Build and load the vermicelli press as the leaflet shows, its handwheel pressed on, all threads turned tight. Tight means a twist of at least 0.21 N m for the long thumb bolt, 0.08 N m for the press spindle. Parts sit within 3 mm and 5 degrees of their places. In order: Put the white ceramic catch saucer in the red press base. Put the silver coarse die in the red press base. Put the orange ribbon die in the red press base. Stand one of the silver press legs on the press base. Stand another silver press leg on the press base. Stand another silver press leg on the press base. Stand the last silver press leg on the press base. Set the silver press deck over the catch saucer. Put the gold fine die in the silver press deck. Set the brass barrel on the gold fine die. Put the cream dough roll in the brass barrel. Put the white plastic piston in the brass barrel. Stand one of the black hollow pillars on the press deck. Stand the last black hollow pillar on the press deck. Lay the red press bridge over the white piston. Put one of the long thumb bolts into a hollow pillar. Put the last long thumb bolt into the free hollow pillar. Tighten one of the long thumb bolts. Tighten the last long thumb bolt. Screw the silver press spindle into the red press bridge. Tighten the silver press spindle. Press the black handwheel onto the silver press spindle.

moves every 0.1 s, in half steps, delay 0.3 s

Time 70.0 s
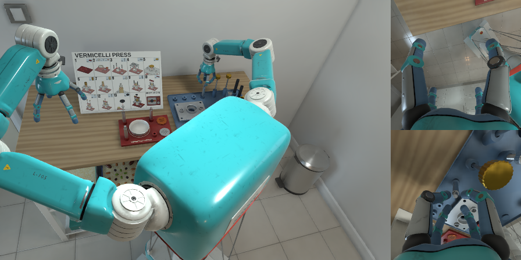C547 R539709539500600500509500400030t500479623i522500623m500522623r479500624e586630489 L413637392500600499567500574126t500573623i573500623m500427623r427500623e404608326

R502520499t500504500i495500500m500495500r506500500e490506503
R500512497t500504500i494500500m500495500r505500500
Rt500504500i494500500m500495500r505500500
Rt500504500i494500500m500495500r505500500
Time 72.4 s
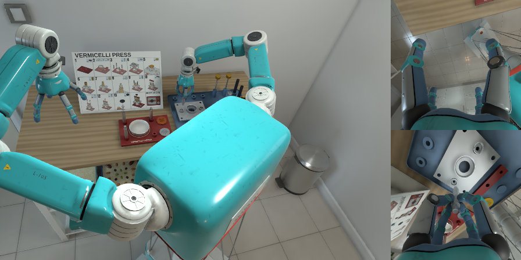C547 R508702497499600501509501400011t500487623i512500623m500511623r488500623e575622490 L413637392500600499567501574126t500573623i573500623m500427623r427500623e404608326

R436498413
R438502412e421506486
R440508415e420510482
R445514421e422514478
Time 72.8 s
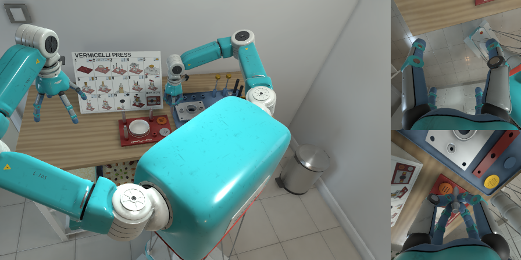C547 R494702479499600501509501400011t500487623i512500623m500511623r488500623e562623489 L413637392500600499567501574126t500573623i573500623m500427623r427500623e404608326

R458522439t500511494i482499490r517499490e437516479
R472526461i482499490r517499490
R487522479i482499490r517499490
R498512494i482499490r517499490
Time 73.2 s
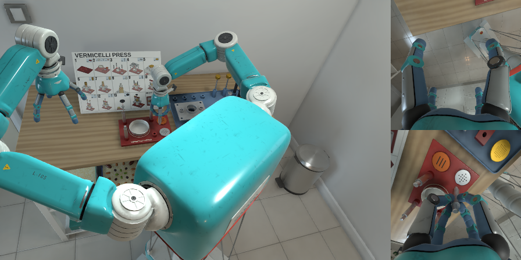C547 R481704461499600501509501400011t500487623i512500623m500511623r488500623e545625486 L413637392500600499567501574126t500573623i573500623m500427623r427500623e404608326

R502506499i482498490r517498490
Ri482498490r517498490
R502498499i482498490r517498490
Ri482498490r517498490
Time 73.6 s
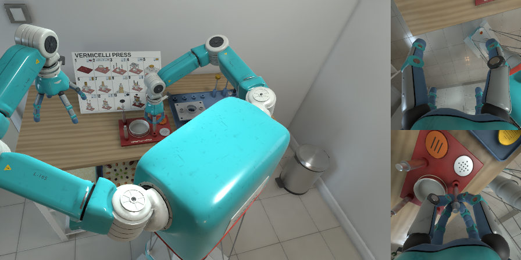C547 R477709456499600501509501400011t500487623i512500623m500511623r488500623e538628483 L413637392500600499567500574126t500573623i573500623m500427623r427500623e404609326

Ri482498490r517498490
Ri482498490r517498490
Ri482498491r517498491
Ri482498491r517498491
Ri482498490r517498491
Ri482498490r517498490
Ri482498490r517498490
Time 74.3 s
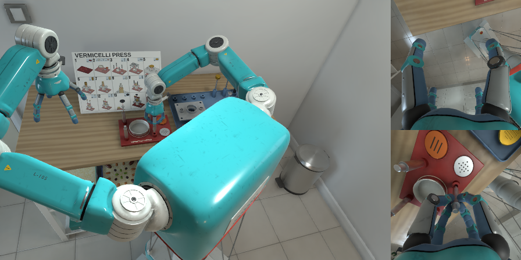C547 R477710456499600500509501400011t500487623i512500624m500511623r488500623e539629484 L413637392500600499567500574126t500573623i573500623m500427623r427500623e404609326

R502504499i482498490r517498490
R502512499i482498490r517498490
R502518499i482498490r517498490
R502516499i482498490r517498490
R500516497i482498490r517498490
R500514497i482498490r517498490
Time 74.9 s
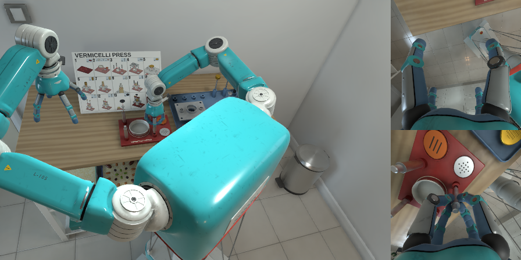C547 R477712456499600500509501400011t500487623i512500624m500511623r488500623e538630484 L413637392500600499567500574126t500573623i573500623m500427623r427500623e404609326

R500508497i482498490r517498490
Ri482497490r517497490
Ri482497490r517497490
R502496499i482497490r517497490
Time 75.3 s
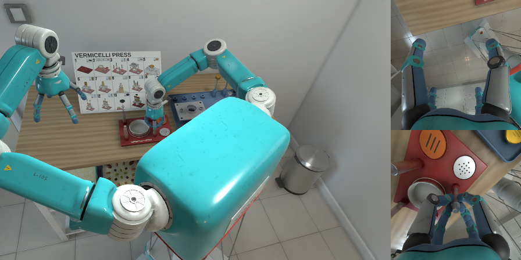C547 R477716456499600501509501400011t500487623i512500624m500511623r488500623e537632483 L413637392500600499567500574126t500573623i573500623m500427623r427500623e404609326

Rt500509495i486498492m500489494r513498493
R502498499t500503499i495499498m500496498r505499498
R502500499t500499500i501500500m500501500r499500500
Rt500498500i502500500m500502500r498500500
R502496499t500497500i503500500m500503500r497500500
R502476499t500496500i504500500m500504500r496500500
R503454500t500493500i508500500m500507500r492500500
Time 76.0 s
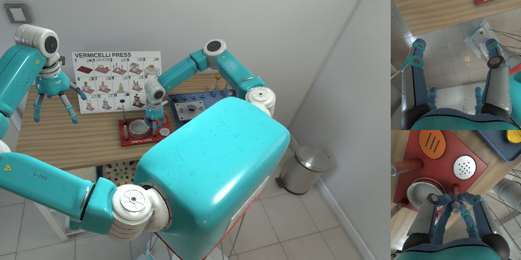C547 R477716455499600501509501400013t500486623i513500624m500512623r487500624e537633483 L413637392500600499567500574126t500573623i573500623m500427623r427500623e404609326

R514442512500492500500t500495500i506500499r494500499
R528442529500482500500
R544462547500472500500r498500500
R558486559499466498500t500497500i504500500m500505500r496500500
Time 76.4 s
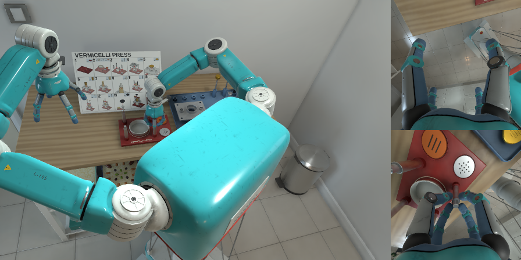C547 R477712456499600500509501400022t500482623i517500624m500516623r483500624e538630484 L413637392500600499567500574126t500573623i573500623m500427623r427500623e404609326

R563502566499464498500t500488500i512500500m500513500r488500500
R563506566500464500500t500480500i520500500m500520500r480500500
R563508566502464499500t500481500i519500500m500520500r480500500e568496512
R563512566502464499500e565492507
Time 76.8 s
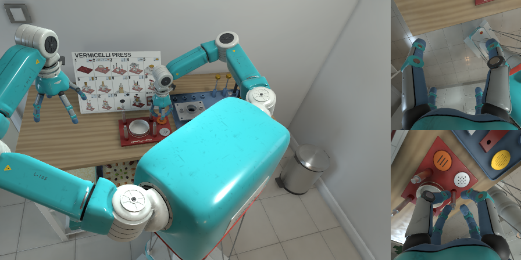C547 R485704465499600500527500404030t500478623i522500623m500521623r479500623e550625487 L413637392500600499567500574126t500573623i573500623m500427623r427500623e404609326

R560514565500464500500i507500500m500507500r493500500
R563518566500464500500
R560516565500464500500
R562520564500464500500
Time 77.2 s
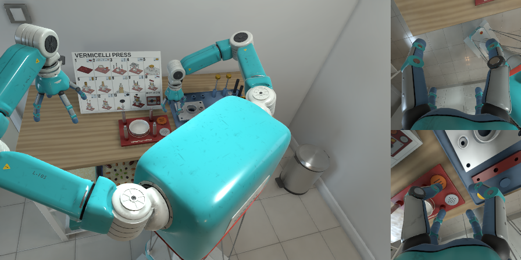C547 R499706479500600501552501414070t500458623i541500623m500541623r459500623e565624490 L414636392500600499567501574126t500573623i573500623m500427623r427500623e404608326

R560524562500464500500
R555528559500466500500
R545532549502470499500
R531532532503476500500
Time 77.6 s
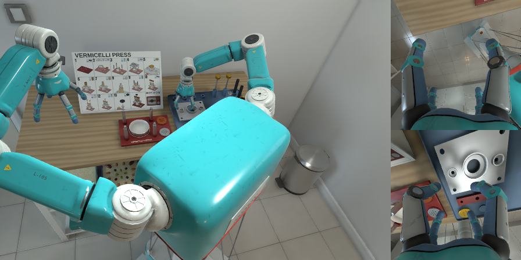C547 R512711493500600500572500431074t500456623i543500623m500544623r456500623e577626490 L413637392500600499567500574126t500573623i573500623m500427623r427500623e404609326

R516524515
R506514505500496500500
hold
R500500497
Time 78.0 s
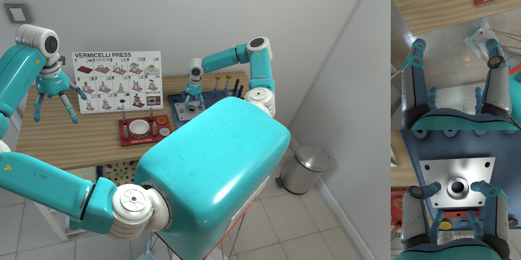C547 R521718504500600500586500448074t500456623i544500623m500544623r456500623e583629490 L413637392500600499567500574126t500573623i573500623m500427623r427500623e404609326

hold
hold
hold
R499516498
R499534498t500504500i496500500m500496500r504500500e487512502
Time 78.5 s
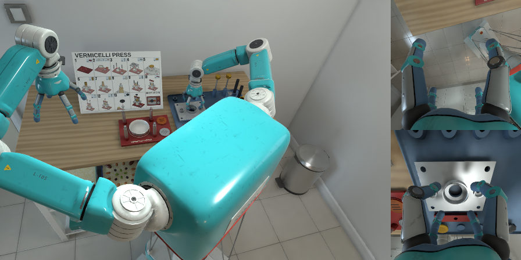C547 R522720505500600500587500450074t500456623i544500623m500544623r456500623e583630490 L413637392500600499567500574126t500573623i573500623m500427623r427500623e404609326

R502538499t500505500i495500500m500495500r505500500
R500528500t500505500i495500500r505500500
R502516499t500505500i495500500m500495500r505500500
Rt500505500i495500500m500495500r505500500
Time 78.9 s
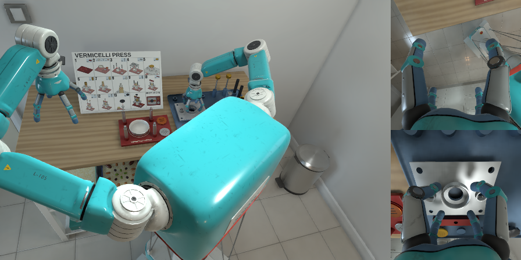C547 R522724504500600500586500450073t500457623i543500623m500543623r457500623e581632490 L413637392500600499567500574126t500573623i573500623m500427623r427500623e404609326

Rt500505500i495500500m500495500r505500500
Rt500505500i494500500m500495500r505500500
Rt500500499i498500500m500498500r501500500
Rt500511496i484500495m500484495r516500495
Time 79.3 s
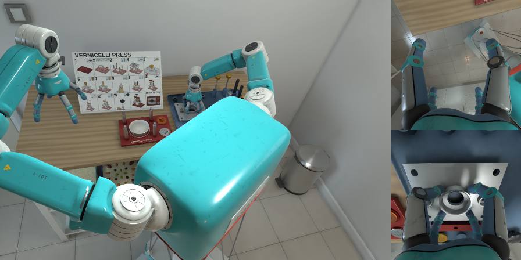C547 R522729505500600500586500450059t500464623i537500623m500537623r463500623e580634490 L413637392500600499567501574126t500573623i573500623m500427623r427500623e404608326

R500494500t500522492i470500487m500469487r531500487
R499478498t500530487i460500478m500460478r540500478
R495456496i461500479m500461479r539500479
R479434485
R460420472i462500480m500462480r538500480
R440422459
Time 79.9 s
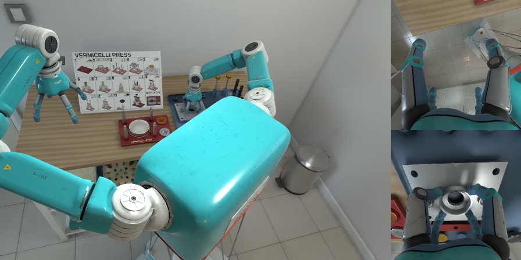C547 R522728505500600500586500450054t500467623i533500623m500533623r466500623e580633490 L413637392500600499567501574126t500573623i573500623m500427623r427500623e404609326

R427432451
R422446448
R419454447e432484498
R418460446
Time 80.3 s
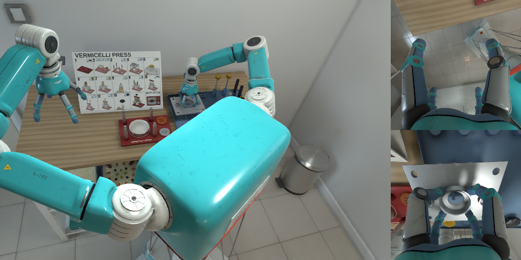C547 R514713500500600501586500450053t500467622i533500623m500533623r467500623e578627490 L413637392500600499567501574126t500573623i573500623m500427623r427500623e404608326

R415464445
R416468443
R413470442501500502500
R414476444
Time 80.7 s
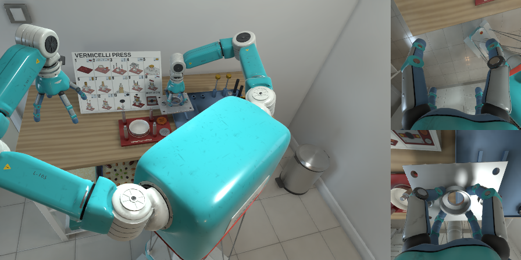C547 R496704489500600501587500450053t500467622i533500623m500533623r467500623e564624490 L413637392500600499567501574126t500573623i573500623m500427623r427500623e404608326

R413478442
R413486442
R418492446
R435504456
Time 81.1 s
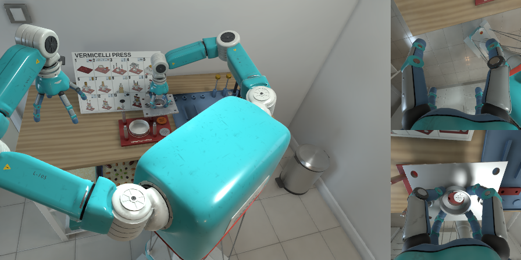C547 R478699477500600501586501450053t500467622i533500623m500533623r467500623e546624486 L413637392500600499567501574126t500573623i573500623m500427623r427500623e404608326

R458512469
R481514484
R496510495
R502504499
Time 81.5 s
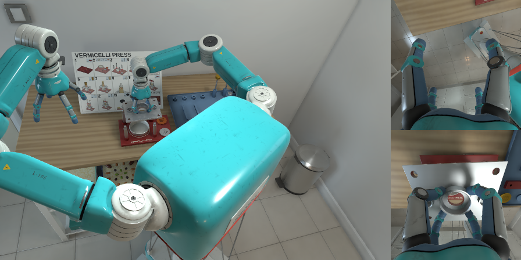C547 R460699466500600501586500450053t500467622i533500623m500533623r467500623e530627479 L413637392500600499567500574126t500573623i573500623m500427623r427500623e404608326

hold
R502494499
hold
hold
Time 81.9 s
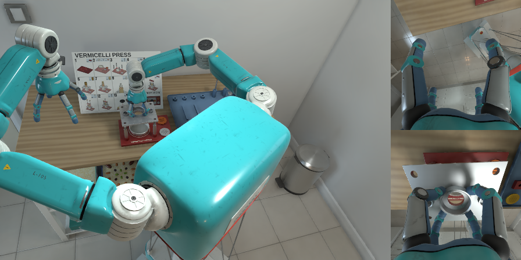C547 R458702464500600501586500450053t500467622i533500623m500533623r467500623e526629477 L413637392500600499567501574126t500573623i573500623m500427623r427500623e404608326

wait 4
R503492498
hold
hold
hold
R500502497500504500500
R500512497500506500500
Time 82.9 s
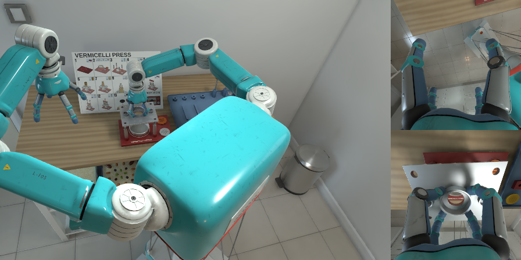C547 R458702464500600501586501450053t500467622i533500623m500533623r467500623e527629477 L413637392500600499567500574126t500573623i573500623m500427623r427500623e404608326

R502516499e496504498
R502514499
R502512499
R502512499
R502506499
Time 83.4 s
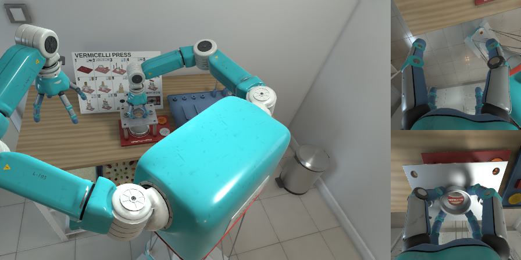C547 R458705464500600500585500447053t500467622i533500623m500533623r467500623e526630477 L413637392500600499567501574126t500573623i573500623m500427623r427500623e404608326

hold
hold
hold
R502498499t500515496i479500493m500479493r521500493
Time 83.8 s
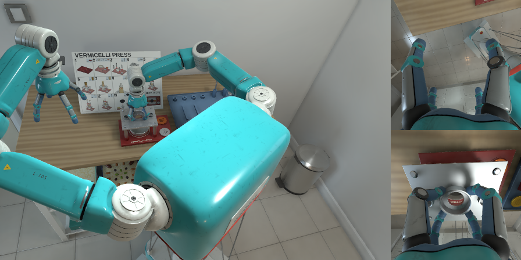C547 R458709464500600501585500447053t500467622i533500623m500533623r467500623e526632476 L413637392500600499567500574126t500573623i573500623m500427623r427500623e404608326

Rt500501500i499500500m500499500r501500500
Rt500499500i501500500m500501500r499500500
Rt500498500i502500500m500502500r498500500
Rt500497500i503500500m500503500r497500500
R503494498t500493500i507500500m500507500r493500500
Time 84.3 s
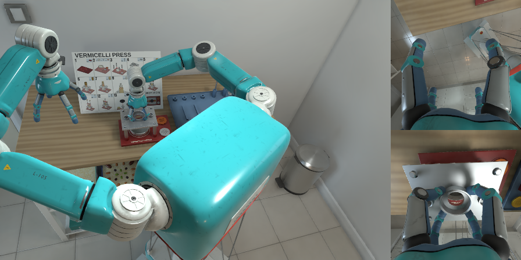C547 R458709464500600501585501447055t500466623i534500623m500534623r466500623e526632476 L413637392500600499567500574126t500573623i573500623m500427623r427500623e404608326

R503474498t500493500i507500500m500507500r493500500
R513454498t500495500m500505500r495500500
R551458495
R592478494t500501500i499500500m500499500r501500500
R614498493t500507500i489500499m500490499r510500499
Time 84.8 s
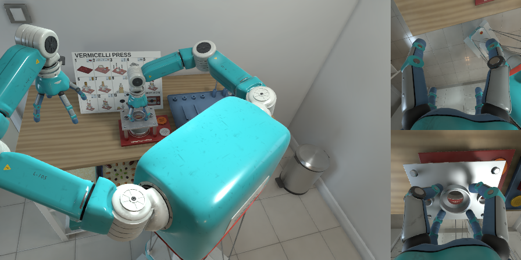C547 R458707464500600501585500448068t500459623i541500623m500541623r459500623e526631476 L413637392500600499567500574126t500573623i573500623m500427623r427500623e404609326

R616508492500498500500t500503500i497500500m500497500r503500500
R613518492t500509499i487500498m500487498r513500498
R615524491499498498500t500499500i503500500m500502500r498500500
R613530492499498498500
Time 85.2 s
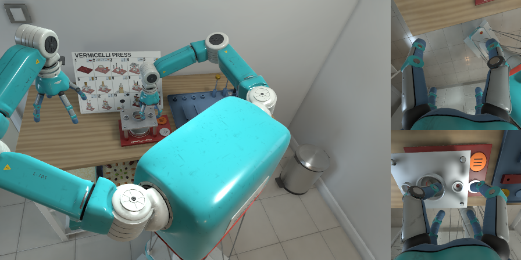C547 R474702463499600501585501447068t500459623i540500623m500540623r459500623e540625484 L414637392500600499567500574126t500573623i573500623m500427623r427500623e404609326

R610538491m500506501r494500501
R603548492500498500500e568512508
R591554493
R568556495499498498500
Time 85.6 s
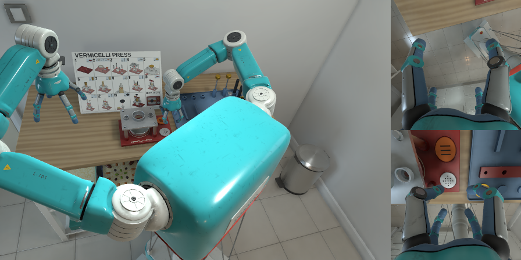C547 R498707461499600501586501449061t500462623i537500623m500536622r464500622e558625489 L413637392500600499567500574126t500573623i573500623m500427623r427500623e404609326

R542556497
R519540499
R504522499
R502508499
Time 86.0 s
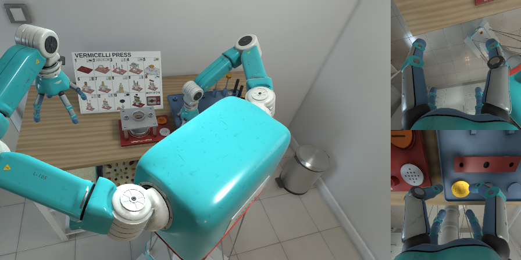C547 R517719460500600501587501450065t500461623i540500623m500539623r461500623e571629491 L414637392500600499567500574126t500573623i573500623m500427623r427500623e404608326

hold
hold
hold
hold
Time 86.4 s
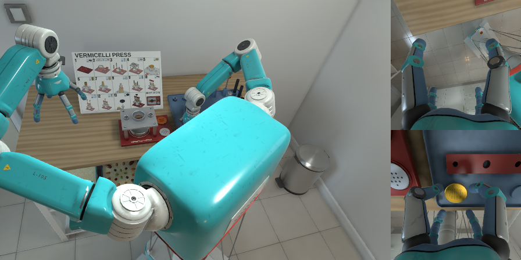C547 R519726460500600501587500450065t500461623i540500623m500539623r461500623e572633491 L413637392500600499567500574126t500573623i573500623m500427623r427500623e404608326

hold
hold
R500498500
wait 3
R500516500501500502500
R500532500t500504500i496500500m500496500r504500500
R501534502t500505500i495500500m500495500r505500500
R500526500t500505500m500495500r505500500
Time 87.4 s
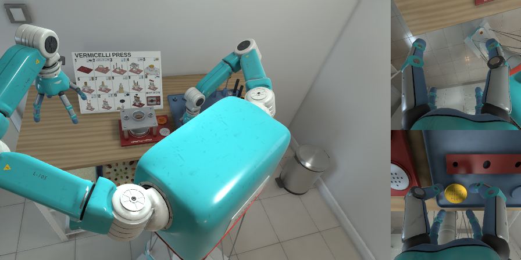C547 R519726460500600501587500450065t500461623i540500623m500539623r461500623e572633491 L413637392500600499567500574126t500573623i573500623m500427623r427500623e404608326

R502514499t500505500i495500500m500495500r505500500
R502504499t500505500i496500500m500495500r505500500
R502498499t500505500i496500500m500495500r505500500
Rt500505500i496500500m500495500r505500500
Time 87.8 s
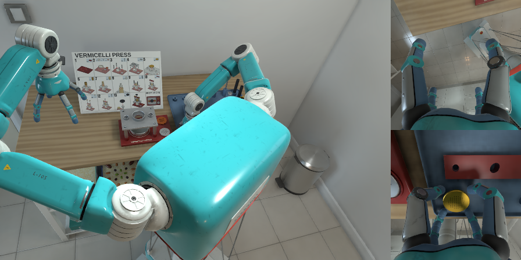C547 R519733460500600501587501450056t500465623i535500623m500535623r465500623e570638491 L413637392500600499567500574126t500573623i573500623m500427623r427500623e404608326

Rt500499500i496500500m500500499r499500500
Rt500501499i499500500m500498499r502500499
R502494499t500505499i495500499m500492498r507500498
R500480500t500510497i490500497m500487497r513500496
R494460499t500511497i487500496m500485496r515500496e500474500
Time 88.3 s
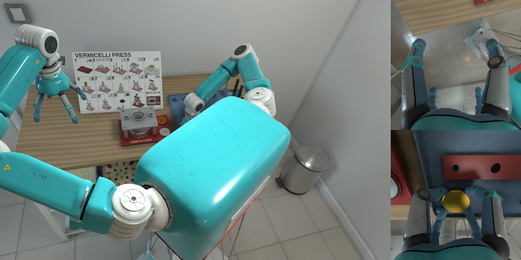C547 R519733460499600501587501450050t500469624i532500623m500532624r468500624e570638491 L413637392500600499567500574126t500573623i573500623m500427623r427500623e404608326

R478438501i487500496e490460500
R458424501e482454499
R437424502e462464496
R422432502e448472493
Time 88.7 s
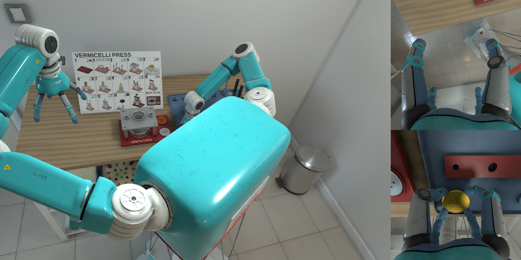C547 R519731460499600501587501450047t500470623i531500623m500531623r470500623e571635491 L413637392500600499567501574126t500573623i573500623m500427623r427500623e404608326

R414440504e436476490
R409448504
R405452505
R406458504
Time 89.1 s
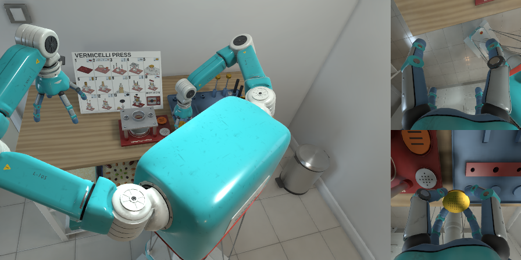C547 R506714461499600501587501450047t500471623i530500623m500531623r470500623e563627490 L413637392500600499567501574126t500573623i573500623m500427623r427500623e404608326

R402462505
R400466506
R399472504
R406480504
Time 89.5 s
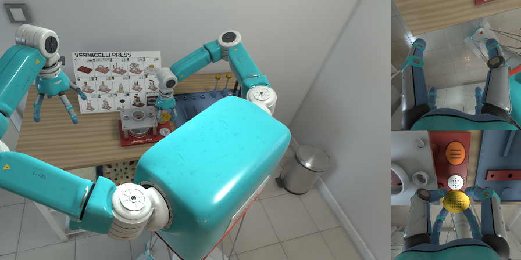C547 R486705462500600501587501450047t500471623i530500623m500531623r470500623e549624487 L413637392500600499567501574126t500573623i573500623m500427623r427500623e404608326

R425494503
R447506502
R474510502
R493510500
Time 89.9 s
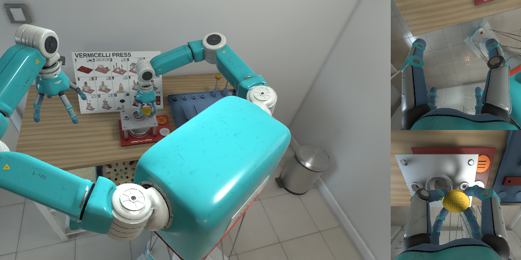C547 R465699463500600500587500450047t500471623i530500623m500531623r470500623e533626480 L413637392500600499567501574126t500573623i573500623m500427623r427500623e404608326

hold
hold
R502496499500498500500
hold
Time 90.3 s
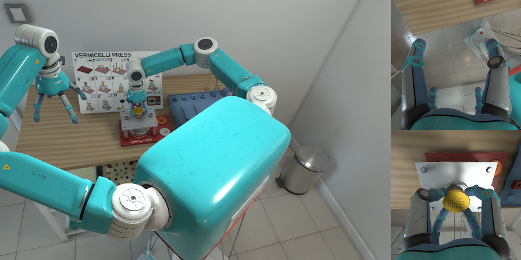C547 R457702464500600500587500450047t500471623i530500623m500531623r470500623e526629477 L413637392500600499567501574126t500573623i573500623m500427623r427500623e404608326

hold
hold
hold
R504506499500506500500
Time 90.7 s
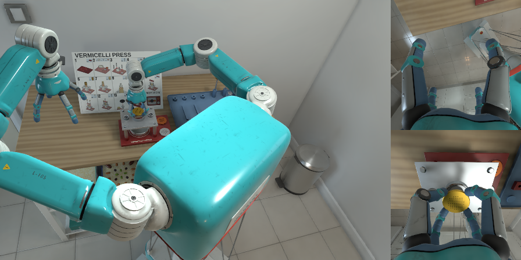C547 R457702464500600500587500451047t500471623i530500623m500531623r470500623e526629477 L413637392500600499567500574126t500573623i573500623m500427623r427500623e404608326

R504514499500508500500
R502514499500506500500
R500506500
R502500499
hold
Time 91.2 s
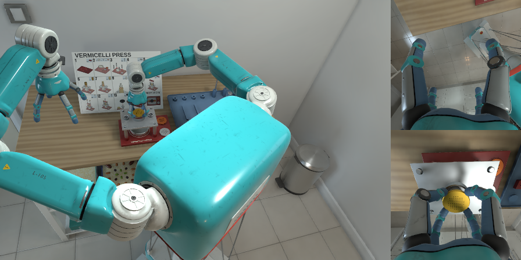C547 R458704464500600500585500448047t500471623i530500623m500531623r470500623e526630477 L413637392500600499567501574126t500573623i573500623m500427623r427500623e404608326

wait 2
R502498499t500505498i493500498m500493498r507500498
Rt500501500i499500500m500499500r501500500
R502498499t500498500i502500500m500501500r499500500
R502494499t500497500i503500500m500503500r497500500
R507476500t500496500i504500500m500504500r496500500
R519456506t500493500i507500500m500507500r493500500
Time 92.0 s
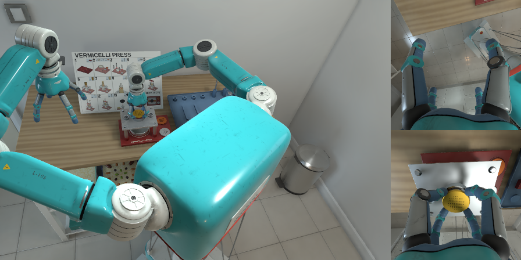C547 R458705464500600500585500447048t500470623i531500623m500532623r469500623e526631477 L413637392500600499567500574126t500573623i573500623m500427623r427500623e404608326

R549450519m500505500
R581458533t500497500i503500500m500502500r497500500
R598468540t500497500i502500500m500502500r497500500e594464540
R604478540500498500500t500498500e599466534
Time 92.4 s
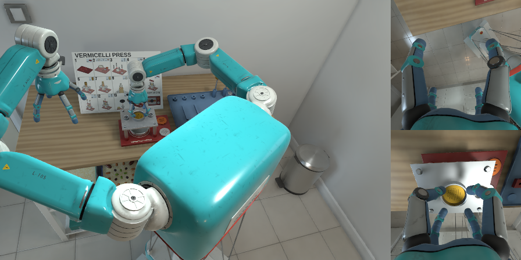C547 R459701464500600500585500447057t500465623i535500623m500536623r465500623e528628478 L413637392500600499567500574126t500573623i573500623m500427623r427500623e404608326

R603484539e600480528
R604488540i501500500e603486522
R605494542e602490514
R604496540e604486506
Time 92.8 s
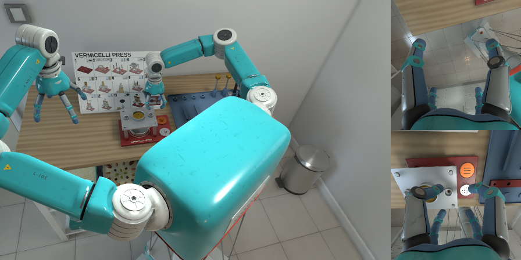C547 R478694472499600501585501448065t500461623i539500623m500539623r461500623e547620486 L413637392500600499567500574126t500573623i573500623m500427623r427500623e404609326

R601496540
R601498540
R604500540500498500500
R605502542
